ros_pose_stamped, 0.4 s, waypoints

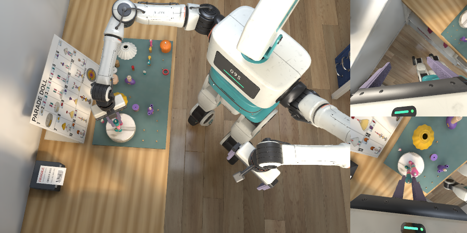R 540 -262 163, 3 10 -99, -96 29 0, 22. L 357 258 403, 0 0 -100, 0 -100 0, 128. Base. Camera 663 206 1436, -24 -23 -94, -73 69 2
right_pose: {position: {x: 0.5397, y: -0.2622, z: 0.1628}, orientation: {x: -0.596, y: 0.801, z: 0.032, w: 0.043}}
right_gripper: {position: 0.0222}
left_pose: {position: {x: 0.3570, y: 0.2580, z: 0.4035}, orientation: {x: -1.000, y: 0.000, z: 0.000, w: 0.000}}
left_gripper: {position: 0.1280}
base: {forward: 0.0000, left: 0.0000, turn_left: 0.000}

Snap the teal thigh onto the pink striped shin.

right_pose: {position: {x: 0.5397, y: -0.2618, z: 0.1520}, orientation: {x: -0.596, y: 0.801, z: 0.031, w: 0.044}}
right_gripper: {position: 0.0003}
left_pose: {position: {x: 0.3570, y: 0.2580, z: 0.4034}, orientation: {x: -1.000, y: 0.000, z: 0.000, w: 0.000}}
base: {forward: -0.0001, left: 0.0000, turn_left: 0.000}
